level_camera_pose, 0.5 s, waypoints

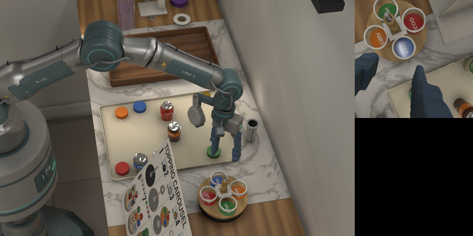R 158 1446 1100, -7 98 -20, -89 3 45, 56. Base. Camera 1589, 2 76 65, 100 -3 0
R540861525493598480411503545056 B500500500

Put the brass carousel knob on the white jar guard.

R540865557500600500479500598056
